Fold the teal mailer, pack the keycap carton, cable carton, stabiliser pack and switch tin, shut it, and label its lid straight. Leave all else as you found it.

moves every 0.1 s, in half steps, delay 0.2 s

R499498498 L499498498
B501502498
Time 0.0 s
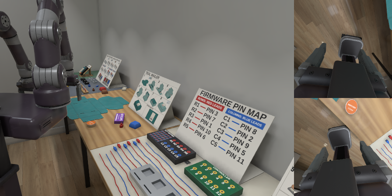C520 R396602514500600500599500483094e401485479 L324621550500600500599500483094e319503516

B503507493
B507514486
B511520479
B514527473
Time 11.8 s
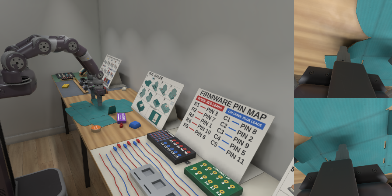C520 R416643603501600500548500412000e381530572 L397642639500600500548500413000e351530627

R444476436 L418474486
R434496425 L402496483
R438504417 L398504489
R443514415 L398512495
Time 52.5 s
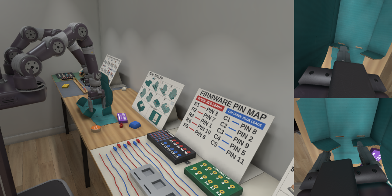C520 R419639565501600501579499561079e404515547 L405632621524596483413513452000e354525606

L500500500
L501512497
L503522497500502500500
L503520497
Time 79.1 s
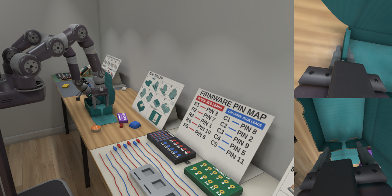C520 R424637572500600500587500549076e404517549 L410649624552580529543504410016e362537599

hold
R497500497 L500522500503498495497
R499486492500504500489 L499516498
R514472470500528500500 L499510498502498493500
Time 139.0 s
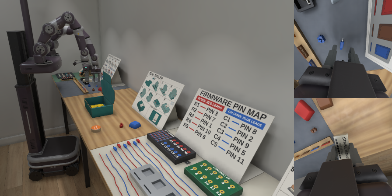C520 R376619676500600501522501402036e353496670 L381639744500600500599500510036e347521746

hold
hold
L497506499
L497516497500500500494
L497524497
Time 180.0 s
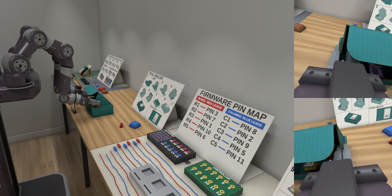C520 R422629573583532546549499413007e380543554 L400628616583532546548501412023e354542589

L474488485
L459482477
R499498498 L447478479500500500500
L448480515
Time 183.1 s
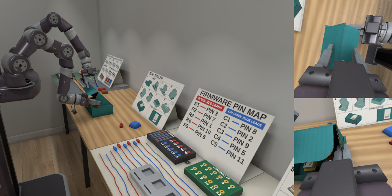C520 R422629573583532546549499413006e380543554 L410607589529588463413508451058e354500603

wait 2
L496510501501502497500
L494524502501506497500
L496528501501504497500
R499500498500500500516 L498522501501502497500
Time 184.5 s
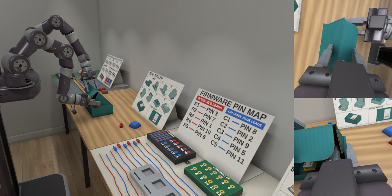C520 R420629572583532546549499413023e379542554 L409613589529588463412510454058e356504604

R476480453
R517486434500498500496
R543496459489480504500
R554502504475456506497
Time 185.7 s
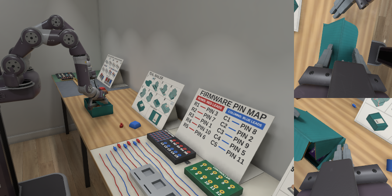C520 R436627572524567570597482484006e402522525 L409613589530588463412510454058e356504604

R533510544466440505494
R515514558470452503500
R490516575478464503500
R469518586488480502500
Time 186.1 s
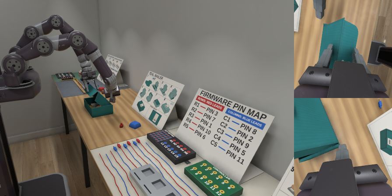C520 R445629581492584553594489533000e408529535 L409613589529588463412510454058e356504604

R457520581 L498500501501500497497
R464522551 L499502498503500491497
R477522520 L499508496506500486500
R479516500 L499516496509500482500
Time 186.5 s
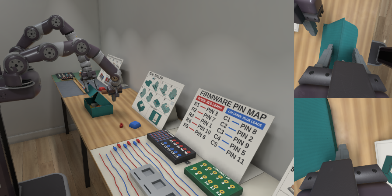C520 R439634598484588544589493546000e405536546 L410613589531588463412512454056e356504604

R480506490 L499520498512500479496e495514491
R486500490e499492498 L499524498512500477500e497520490
R494498496 L498528501512500477497
L498528501513500475500
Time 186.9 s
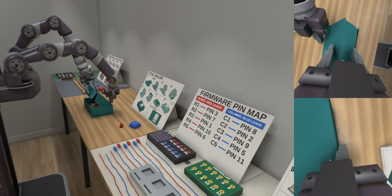C520 R435637598484588545589493545000e404536547 L410616589543585470415528456052e354506602

L495530497513500475500
L492526496512500477500
L491524497512498479500
L492522496511498482500
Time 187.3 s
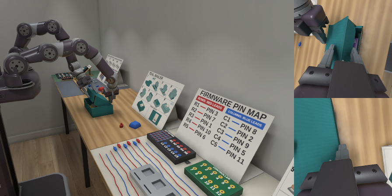C520 R435637598484588545589493545000e404536547 L409623589558578477421546459050e351514599

L493518498508500487496
L493512498500500500500
L492508496490500516507
L489510493483500533500
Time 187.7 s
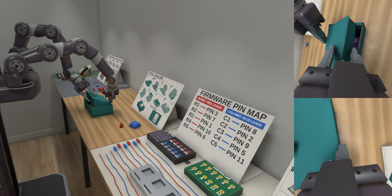C520 R435637598484588545589493545000e404536547 L408627588567572482428558462048e350519597

R500498500 L487510492477500541506
R511494501 L485514492478500543500
R522488495 L484516495481500540500
R535478464 L488520495484500530500
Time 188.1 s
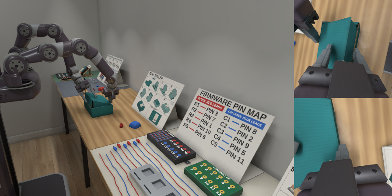C520 R435637598484588545589493545000e404536547 L406628587549582472417535456065e356516601

R543466430503502501500 L491518499490500522500
R536460417512516511500 L493516498494500513500
R524460419521532520510 L495516497496500508500
R508462432533548531508 L496514499
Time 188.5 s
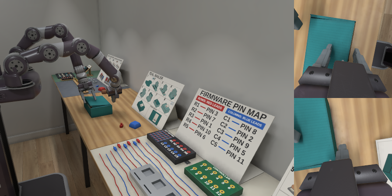C520 R444632588484587547590493543000e409533537 L404632586532588464412513454063e362517604

R495464445544560540500 L496512499
R488468456549564543503 L497508499
R485470465549566543505 L496502499
R484474469548566544500 L498488501
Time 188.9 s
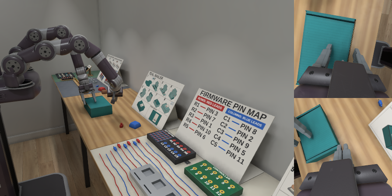C520 R445624574488566574599511506006e412530520 L404635586530588463412511454064e363519604

R482476470548566544504 L502468499497494503486
R481476468549566543500 L517448493487466517500
R481478466549566543503 L529436486476436531476
R482480464550566545500 L537430484474424536500
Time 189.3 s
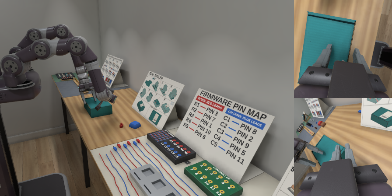C520 R442618567515536592582547469015e413532511 L405630586530588463414508449049e362514603

R482480464549566543503 L539430485472422536486
R481482462549568543500 L539430485470420537500
R481484460549568543503 L539430485470418537487
R478486459549566543500 L539430485472418536500
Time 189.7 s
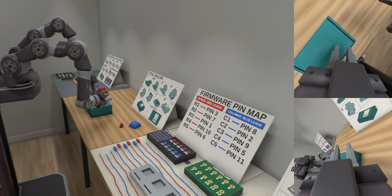C520 R439614559553514584541582460021e412538511 L413615582529588461457476413022e360506600

R478488459549564541500 L539432485472422536493
R481490466539554531500 L532444488476436529500
R484492478528540522500e466494565 L523460493483454520500
R491494490516522512500 L511476496491474511500
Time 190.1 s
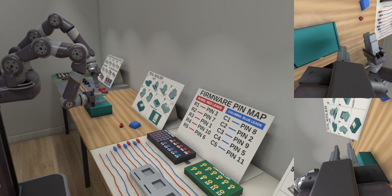C520 R435611549583512554497599483024e409540525 L422600579529587460519453414000e357501598

R493496498508508504503
R496500501
hold
R499498503
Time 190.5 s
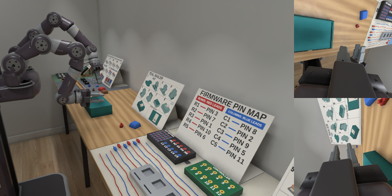C520 R434610547589514543487599494027e406539530 L424597578529587459536451421000e357500597

hold
hold
hold
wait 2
B500498500
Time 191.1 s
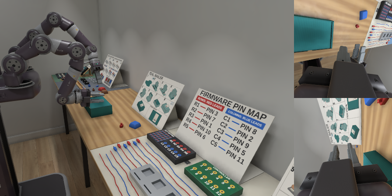C520 R434610547589514543487599494027e406539530 L425597578529586459536450421000e357500597

B499493500
B498488500
B497483501
B497478501
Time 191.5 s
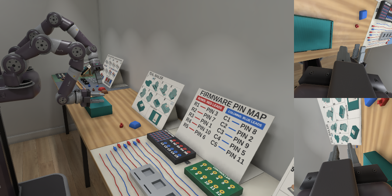C520 R435610545589514543487599494027e407539528 L425597576529586459536450421000e358500595

B496473501
B495469501
B495465501
B494460501
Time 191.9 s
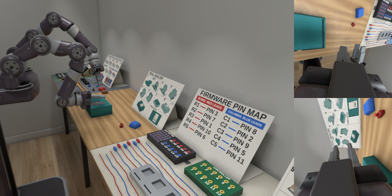C520 R438610534589514543487599494027e410539517 L429597565529586459536450421000e361500584

B493456501
B493452501
B493449502
B492446502
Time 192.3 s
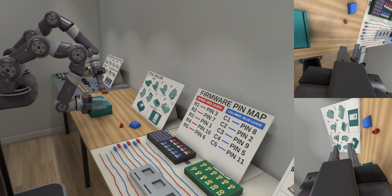C520 R444610516589514544487599494027e416539499 L434597547529586459537450421000e367500566

B491443502
B491439501
B490436502
B490434502
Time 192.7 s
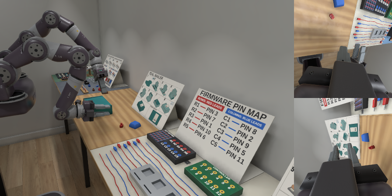C520 R452610493589514544487599494027e424539475 L442597524530586459537450422000e374500542

B490432502
B490430502
B489429502
B489428502
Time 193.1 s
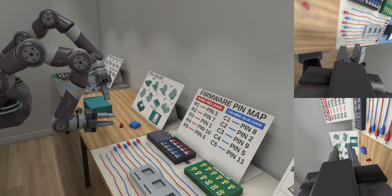C520 R462610465588514545487599494027e434539447 L451597496530586459538450422000e384500514

B489427502
B489427502
B489427502
B490427502
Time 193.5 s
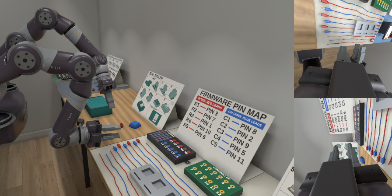C520 R472610435588514545487599494027e444539417 L461597465530586460538450422000e393500483

B490428503
B489428503
B489430502
B490431502
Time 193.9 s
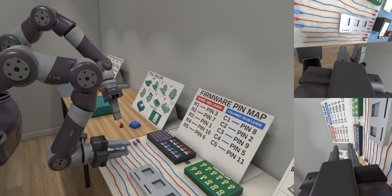C520 R483611405588514546487599494027e455539388 L472597436530587460539450422000e404500453

B490433502
B490436502
B491438502
B491441502
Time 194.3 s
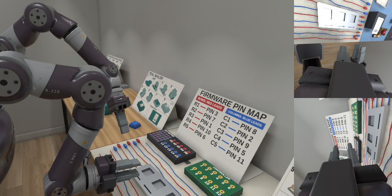C520 R492611378587514546487599494027e465539360 L482597408530587460539451422000e413500425

B491444501
B492447501
B493450502
B493454502
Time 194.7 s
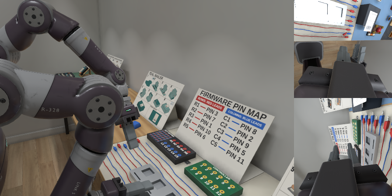C520 R501610355587514547488599494027e473539337 L490597385531587460540451423000e422500402

B494458501
B495463501
B495468501
B495472501
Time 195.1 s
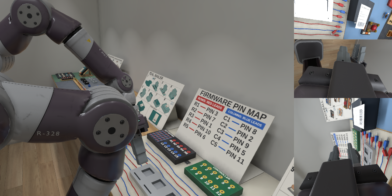C520 R507610337587514547488599494027e480539320 L496597368531587461540451423000e428500384

B496476500
B497481500
B498485501
B499490501
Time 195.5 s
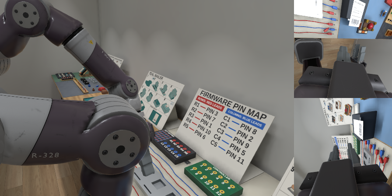C520 R511610327587514547488599494027e483539309 L500597358531587461540451423000e431500374

hold
hold
hold
hold
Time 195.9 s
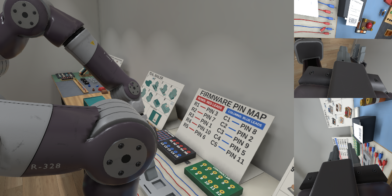C520 R512610325587514548488599494027e484539307 L501597356531587461540451423000e432500372

hold
R505518503501500497500
R512538511503500495500e494544506 Le502502499
R518558517504500492500e485564507 Le502502499
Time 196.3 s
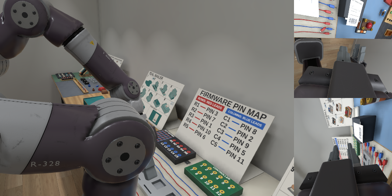C520 R512612326587513548488599494027e485541307 L501597356531586461540450423000e432500372

R522568522503500491500e482578508 Le502502499
R529572524504500492500e486580509 Le501502504
R535566524504500494500
R535550523
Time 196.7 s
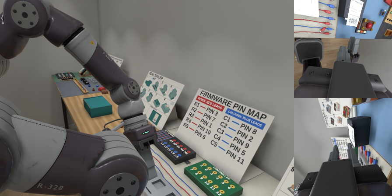C520 R518626330588505548495600498027e481557309 L501597356531586461540450423000e432500372

R532528521499500498500
R531510519
R531502519498500501495
R526498515
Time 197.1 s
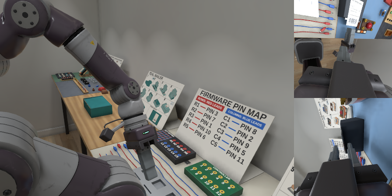C520 R526634335588502548498600499027e481565310 L501597356531586461540450423000e432500372

R516498512501500502500
R508498506
hold
hold
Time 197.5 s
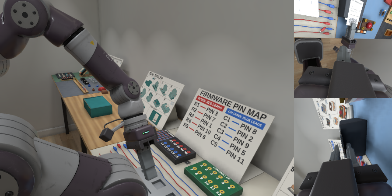C520 R531634338588503548497600499022e482564311 L501597356531586461540450423000e432500372

R497496499500500500478
hold
R498498501
hold
hold
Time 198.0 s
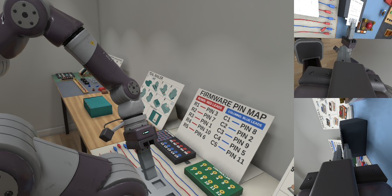C520 R531634338588503548497600499000e482564311 L501597356531586461540450423000e432500372

hold
hold
hold
hold
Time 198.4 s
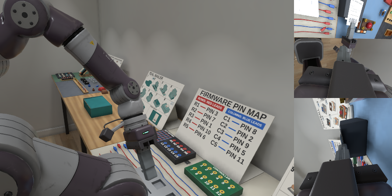C520 R531634338588503548497600500000e482564311 L501597356531586461540450423000e432500372

hold
R491500497
R483498493
R467496483
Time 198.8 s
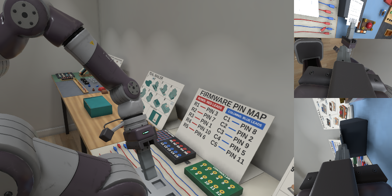C520 R531634338588503548497600500000e482564311 L501597356531586461540450423000e432500372

R455492479
R439478482498500501500
R428462492
R429456521498500501500
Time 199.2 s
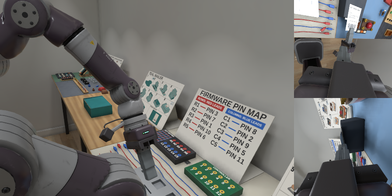C520 R521632334588504548496600499000e481562311 L501597356531586461540450423000e432500372

R439454551499500503500e438454576 Le502502499
R444454568499500503500
R448456573499500503500
R450458575499500503500
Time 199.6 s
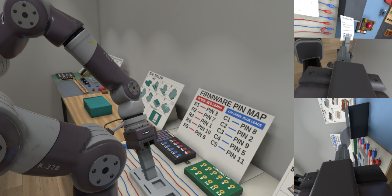C520 R508622342588507548494600497000e469552325 L501597356531587461540450423000e432500372

R454460572499500503500
R462466558499500503500
R472476543499500503500
R486488521
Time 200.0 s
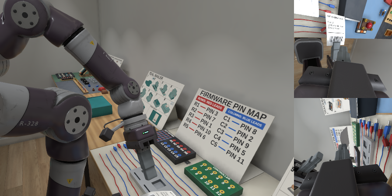C520 R498614357587509548492600495000e452541338 L500597356531586460540450423000e432500372

R496494506
hold
hold
hold
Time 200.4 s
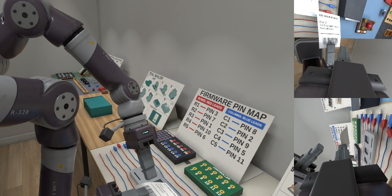C520 R496613360587510548491599495000e449539340 L501597356531586460540450423000e432500372

hold
hold
R499498498
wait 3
B500501500
B500504500
B501509500
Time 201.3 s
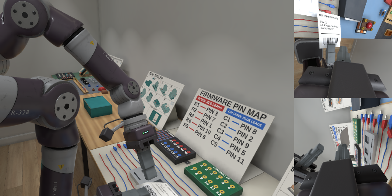C520 R497613360587510548491599495000e450539340 L501597356531586460540450423000e432500372

B501515500
B501520500
B502524499
B502529499
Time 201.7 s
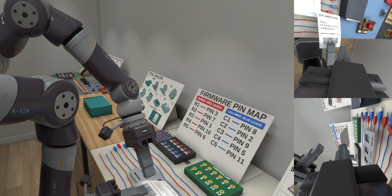C520 R495613363587510548491599495000e447539345 L499597360531587461540451423000e430500377

B502533500
B503537500
B504542499
B503546499
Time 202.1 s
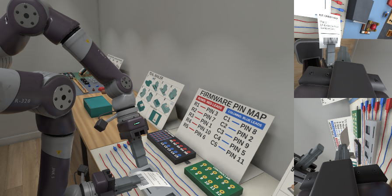C520 R489613375587510548491599495000e441539358 L493597372531587461540451423000e424500390

B503550499
B504553500
B504556499
B504559499
